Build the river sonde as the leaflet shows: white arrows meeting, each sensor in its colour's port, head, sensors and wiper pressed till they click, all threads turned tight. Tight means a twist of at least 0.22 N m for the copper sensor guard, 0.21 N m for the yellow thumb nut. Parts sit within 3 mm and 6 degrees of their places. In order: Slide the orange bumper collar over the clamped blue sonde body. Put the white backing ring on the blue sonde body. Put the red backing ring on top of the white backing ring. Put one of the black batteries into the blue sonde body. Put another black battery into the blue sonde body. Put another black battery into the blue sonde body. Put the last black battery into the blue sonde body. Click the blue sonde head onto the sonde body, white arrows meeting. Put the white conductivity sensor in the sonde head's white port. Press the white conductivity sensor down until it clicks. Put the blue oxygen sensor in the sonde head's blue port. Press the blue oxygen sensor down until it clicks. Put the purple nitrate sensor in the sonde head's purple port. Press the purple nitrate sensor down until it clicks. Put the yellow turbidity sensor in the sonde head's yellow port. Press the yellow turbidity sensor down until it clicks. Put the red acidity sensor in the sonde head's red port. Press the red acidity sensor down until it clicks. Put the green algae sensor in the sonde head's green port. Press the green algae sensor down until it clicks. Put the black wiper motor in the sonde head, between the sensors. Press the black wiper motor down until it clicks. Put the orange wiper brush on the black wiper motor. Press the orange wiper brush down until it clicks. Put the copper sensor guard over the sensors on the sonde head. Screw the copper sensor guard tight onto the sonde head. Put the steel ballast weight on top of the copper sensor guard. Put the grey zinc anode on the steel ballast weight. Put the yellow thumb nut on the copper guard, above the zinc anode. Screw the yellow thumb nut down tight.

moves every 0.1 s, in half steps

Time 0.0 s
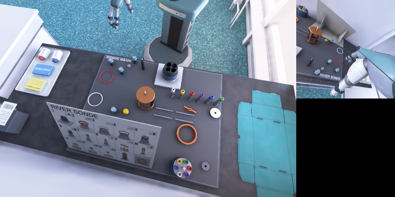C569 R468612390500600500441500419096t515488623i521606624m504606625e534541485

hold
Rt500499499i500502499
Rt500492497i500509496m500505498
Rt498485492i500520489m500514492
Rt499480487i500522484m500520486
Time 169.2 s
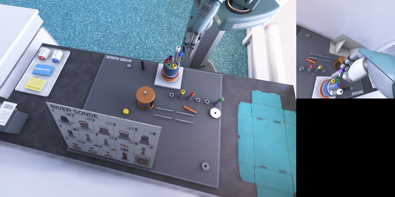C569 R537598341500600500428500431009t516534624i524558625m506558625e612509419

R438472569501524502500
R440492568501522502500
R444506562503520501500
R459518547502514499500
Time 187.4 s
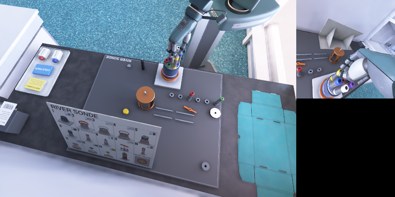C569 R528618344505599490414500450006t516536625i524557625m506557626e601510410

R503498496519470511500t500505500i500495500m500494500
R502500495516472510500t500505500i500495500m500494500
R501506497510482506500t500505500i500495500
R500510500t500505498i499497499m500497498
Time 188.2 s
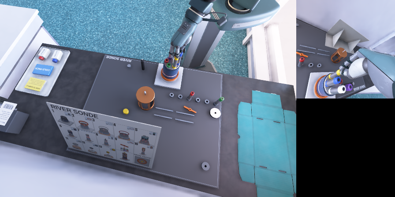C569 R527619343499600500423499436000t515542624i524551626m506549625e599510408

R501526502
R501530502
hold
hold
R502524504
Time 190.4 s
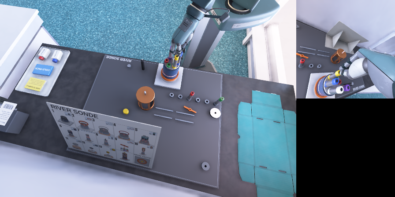C569 R528615343500600499423500436000t515540624i524550626m507553625e602509410

R524510468493502495500t500483500i502519500m500518500
R531534455492502493500i500515499
R539552449489502492500i499508499
R544564445488504490500t500498500
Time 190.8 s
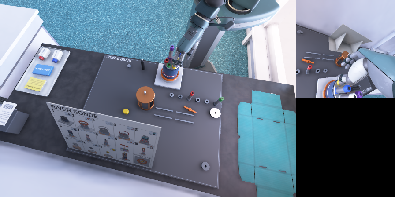C569 R535621334505600493422500437031t515524624i524570626m507570625e599511406

R547572441486504489500
R547576441487504491500
R546578444487504491500
R541572448487504491500
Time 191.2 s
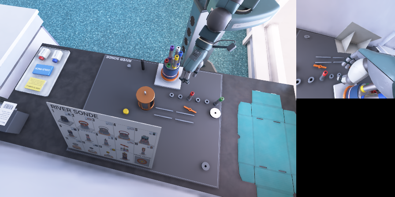C569 R544637322512598484420500440032t515523624i524570626m507571625e591516392

R536564455489502492500
R527554469493502495500
R516544483494502496500
R509526491
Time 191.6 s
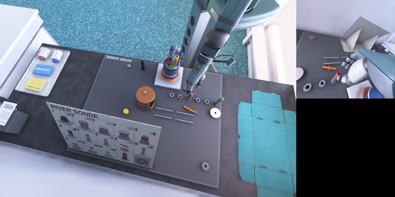C569 R550649314516596478419500441032t515523624i524570626m507571625e586522381

R504510496
hold
hold
R498516501
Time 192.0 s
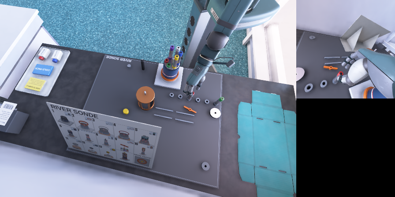C569 R550650314516596477419500441032t515523624i524570626m507571625e586523379

R498530501
R498532501
R500524500
R500512500
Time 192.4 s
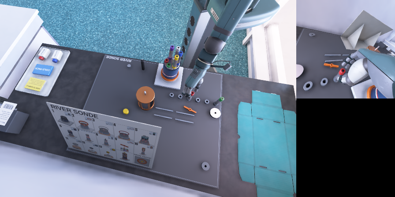C569 R550656314516596477419500441032t515523624i524570626m507571625e583526375

hold
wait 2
Rt500506500i500493500m500495500
hold
Ri500493499m500495500
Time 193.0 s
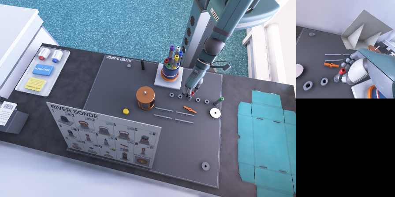C569 R550657314516596477419500441025t515527624i524565626m507567625e583527375

Rt500504500i500493499m500495500
Rt500504500i500494500m500495500
Rt500504500m500495500
Rt500504500i500495500m500495500
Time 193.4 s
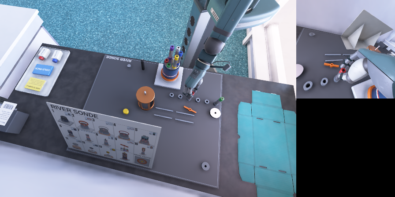C569 R550657314516596477419500441015t515531625i524559626m507561625e583527375

Rt500499500i500500499m500495500
Rm500495500
Rt500505499i499496499m500499499
Rt501513497i499493499m499497498
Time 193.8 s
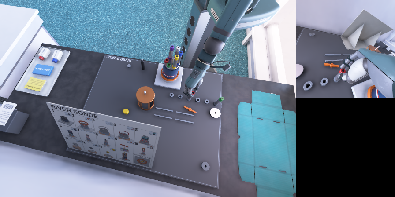C569 R550657314516596477419500441014t515530625i524558625m507558626e583527375

hold
Rt501513496i499493498m500496498
Rt501513496i498492497m500495498
R501490502i498491497
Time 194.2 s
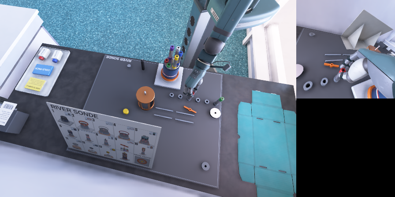C569 R550657314516596477419500441010t515533624i524558626m506558625e583527375

R499472503
R496452504500502500500t502513496
R492436511500504500500t502514496
R485426519500506500500
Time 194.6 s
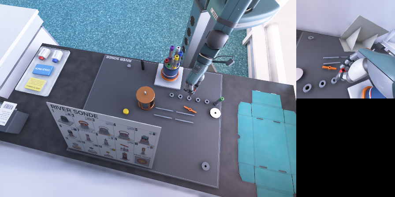C569 R549647315516596477418500443010t515533624i524557626m506558625e587521382

R477418529500508500500i498491496
R470414535500510500500t502515495i498490496m500494497
R468412538502512499500t502516495
R466412539502512499500t503517494i498489496m499493497
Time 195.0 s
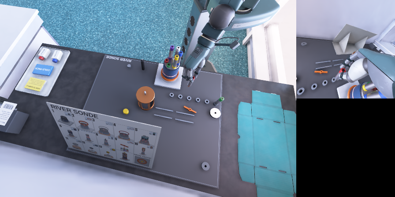C569 R543629322514596476414500449010t515533624i524557626m507558625e595513398

R466412539500512500500m499493497
R467412541500512500500
R465412542500512500500
R464416540502512499500
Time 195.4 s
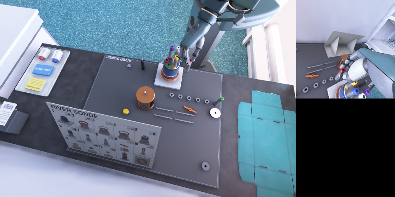C569 R537609331512596474410500457010t515533624i525557626m506558625e605509412

R462424541502512499500
R459442547500514500500
R452464557500518500500
R450486561500518500500
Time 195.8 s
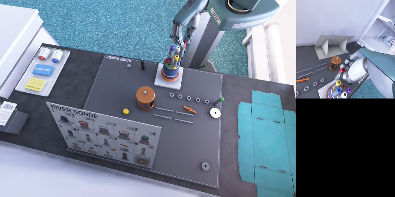C569 R528597341509596473405500468009t515533624i525557626m506558625e611509418

R451502558500518500500
R459512547500514500500
R470520535500510500500
R482518522501506502500
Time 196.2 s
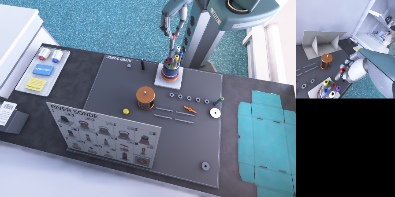C569 R520598350506596472402500479009t515533624i525557626m506558625e610509417

R492510511i497488496
hold
hold
hold
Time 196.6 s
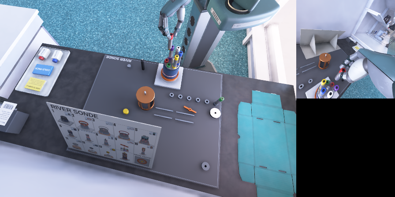C569 R519600352505596473402500479009t515533624i525556626m506558625e609509417

R498514501
R496532502
R498548501t503514496i496489496m500495498
R500558500t503511497i497491496m500496498
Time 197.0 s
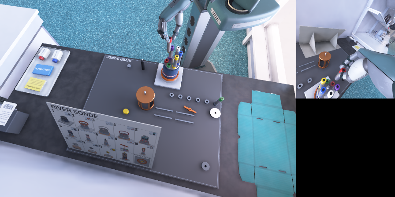C569 R518606352505596473402500480009t515533624i525556626m506558625e606509415

R500556500
R501550502
R499540503m500497499
R498530501
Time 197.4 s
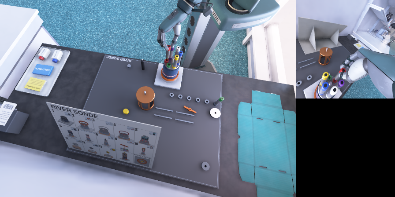C569 R518617352505596473402500480010t516532624i524556625m506558625e599510411

R500522500
R500516500
R500512500
R500508500
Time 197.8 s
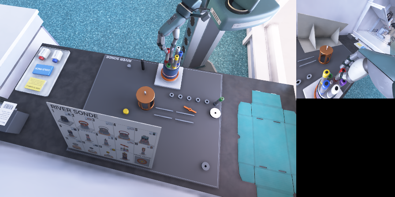C569 R518621352505596473402500480010t516532624i524556625m506558625e597510409

R500504500
hold
hold
Rt501506498i499495498m500499499
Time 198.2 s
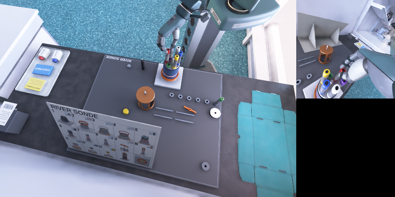C569 R518622352505596473402500480010t516532624i525557626m506558625e596510409

R500498500t499500500i500499500m500500501
Rt500498500i500502500m500502500
R500496500t500496500i500504500m500504500
R501494502t500493500i500509500m500508500
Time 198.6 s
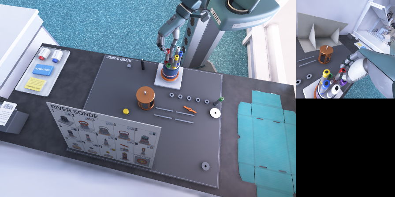C569 R518621352505596473402500480014t516530624i525559626m506560625e597510409

R501490502t499493500i499509499m500508500
R500484500t499495500i499506500m500505500
R500482500i499502500
R500488500t499502500
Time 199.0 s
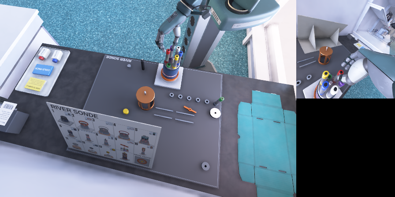C569 R518618352505596473402499480028t515524624i524567626m506567625e599510410

Ri500499500
Rt500503500
hold
R502500499502500499500t500505500i500494500m500495500
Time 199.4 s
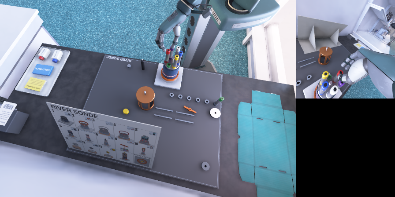C569 R518618352505596473402500480025t515527624i524566626m506567625e599510411

R501500497507490501500t500505500
R500500496515480504500t500505500i500494500m500495500
R501500497518476505500t500505500i500494500m500495500
R503498496519474506500t500504500i500494500m500495500
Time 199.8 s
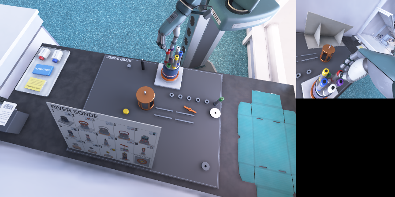C569 R518618352506599485406500466011t515533624i524559626m506560625e598510410

R503498496517474507500t500504500i500494500m500495500
R503500496515476508500t500505500i500493500m500495500
R503500496515474508500t500505500m500495500
R503500496515476508500t500505500m500495500
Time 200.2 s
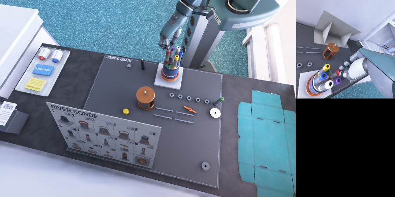C569 R519618352501600498415500448000t515538625i524552626m506554626e598510410

R503506496509486504500t500505500m500496500
R502510499t500503499i499498499m500499499
R500512500t500508497i498495498m500496498
R500514500500500500500t501512496i498491497m500495498
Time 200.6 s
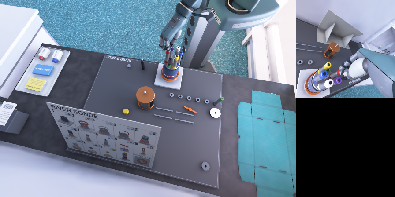C569 R519619352500600500417500444000t515541624i524551626m506550624e597510409

R502518499t501506498i499493498m500498500
R503524501
R501526502
R501528502
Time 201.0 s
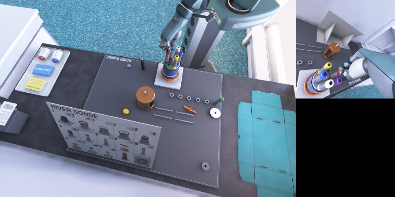C569 R519619352499600500417499444000t515541624i524548625m506549624e597510408

R501530502
R504528503
R504524503
R503516501
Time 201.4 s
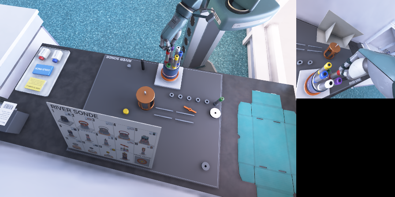C569 R519619352499600500417499444000t515541624i524548625m506549624e597510408

R504508503
R502498504
R501490502
R501486502t501507498i498499499m500499499
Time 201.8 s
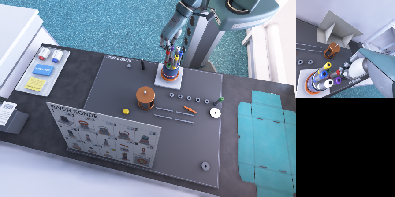C569 R519618352500600500417500444000t515541624i524547625m506550625e598510409

R500490500t501508498m500498499
R500496500t501509497i499499499
Rt502511496i499497498m500497498
hold
Rt502511496m500496498
Rt502513495i499496498m499495498
R502500499t501509497i500501500m499498499
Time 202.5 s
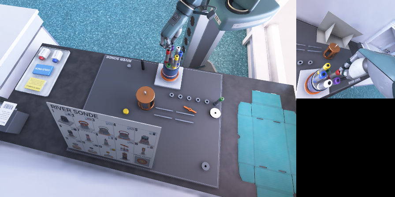C569 R519617352500600500417500444000t514542624i523547625m506550624e599510410

R505486497500498500500t501504498i501503501m500502500
R512472492500496500500t500492500i503513502m500512501
R528472479500492500500t500482500i502520501m500519501
R547484468500486500500t500481501i501520500m500518501
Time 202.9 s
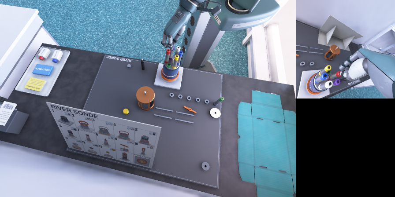C569 R522613350500600500419500442007t514536624i525557626m506559625e602509412

R565498455500480500500i500515500
R580510445500476500500i499507499
R585522438499476498500t501499500i499501499
R585534438499474498500
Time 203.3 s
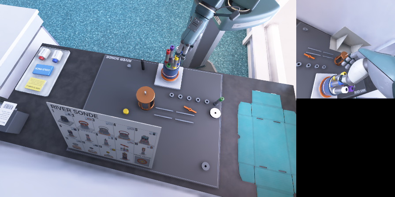C569 R537614339500600500430500429033t515523624i525571625m506571625e605509412

R586542439499474498500
R586546439499474498500
R584550440499474498500
R585554442499474498500
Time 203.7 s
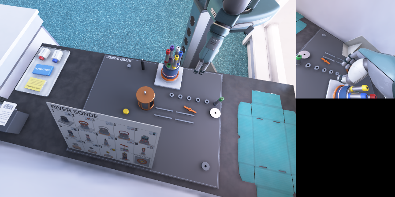C569 R554624327500600501445501417032t515524624i524570625m506571625e603510405

R585554442497476499500
R585554442497476499500
R583556443499476498500
R580558445499478498500
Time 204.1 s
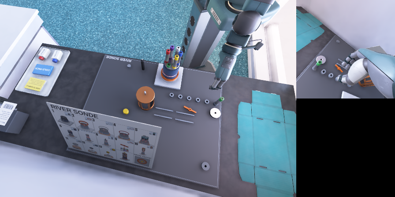C569 R571636315500600501461501408032t515524624i524570625m506571625e601513393

R572556451497480499500
R563550460497482499500
R547544470499488498500
R530538480499494498500
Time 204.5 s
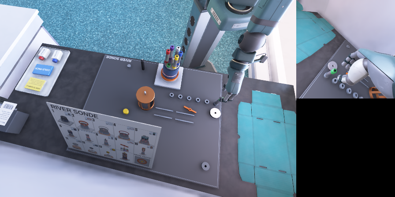C569 R584647307500600501473501404032t515524624i524570625m506571625e601519379

R517524489
R507508496498498501500
hold
R503500501500500500500
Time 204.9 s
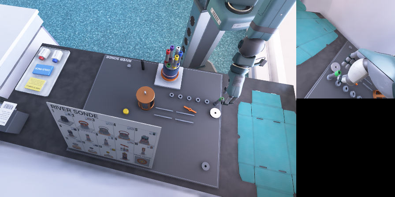C569 R586650306500600500475500403032t515524624i524570625m506571625e601521376

hold
R502512499
R499526498
R499530498
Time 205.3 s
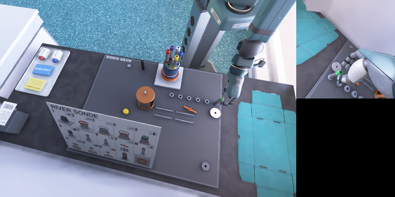C569 R586653306500600500475500403032t515524624i524570625m506571625e600522374

R500526500
R500514500
hold
R500500500
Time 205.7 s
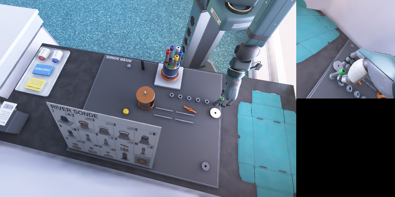C569 R586656305500600500475500403032t515524624i524570625m506571625e599524371

hold
Rt500504500i500497500m500496500
Rt500505500i500496500m500495500
Rt500505500m500495500
Rt500504500i500496500m500495500
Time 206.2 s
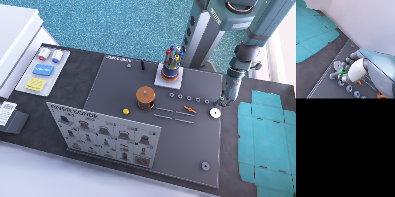C569 R586656305500600500475500403024t515528624i524567625m506566626e599524371

Rt500504500i500496500m500495500
Rt500504500i500496500m500495500
Rt500504500i499496500m500494500
Rt500504500i499496500m500495500
